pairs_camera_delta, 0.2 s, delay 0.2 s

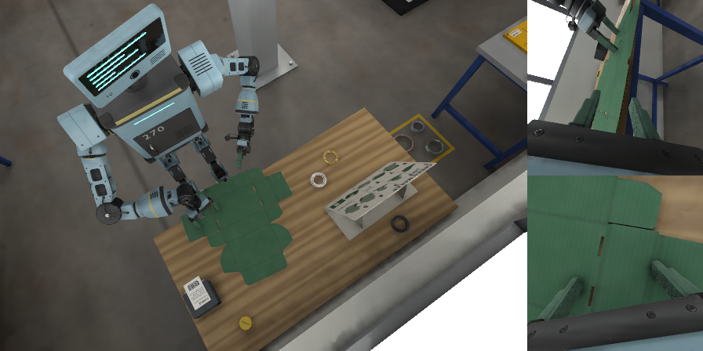R -269 202 1470, 35 57 75, -67 71 -23, 110. L -128 -51 1552, -16 96 -21, -2 21 98, 46. Base. Camera 1435, -7 -37 -93

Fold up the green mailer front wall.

R: position x=-7 y=-7 z=-57 rotation rx=+10.6 ry=+2.9 rz=+12.2 grip=+1 | L: position x=+14 y=+24 z=-7 rotation rx=+0.7 ry=+1.2 rz=-0.5 | base forward=+0 left=+0 turn_left=+0.0
